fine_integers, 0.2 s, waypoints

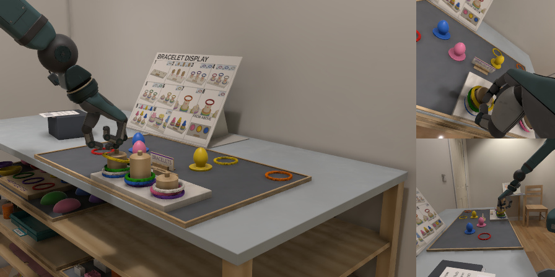R 393 200 878, -13 1 -99, 92 38 -11, 0, tips 18 35 106, 19 54 108, 7 44 65. Base. Camera 551 -781 1135, 7 97 -23, 100 -7 0
39308,19986,87829,-16817,-25160,933,0,1758,3487,10620,1913,5423,10795,680,4420,6486,0,0,0

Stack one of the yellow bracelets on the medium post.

39309,19987,87841,-16827,-25164,938,667,1758,3086,10620,1813,6223,10795,680,4320,6886,3,-1,3
